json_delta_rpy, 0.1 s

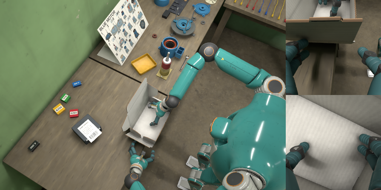R 497 -6 822, 35 14 -93, 46 -89 4, 93, tips 0 -55 146, 12 55 146, -12 55 147. L 446 203 869, 15 -81 -57, -99 -7 -16, 92, tips 0 56 145, 12 -54 147, -12 -54 147. Base. Camera 356 508 2086, 18 -43 -89, -89 -46 5

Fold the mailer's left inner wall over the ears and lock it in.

{"right": {"grip": 0.75}, "left": {"position": {"x": 6.7, "y": -8.3, "z": 1.0}, "rotation": {"roll": -1.6, "pitch": -0.5, "yaw": -1.3}, "index": {"index_x": 0.0, "index_y": -0.9, "index_z": -0.2}}}
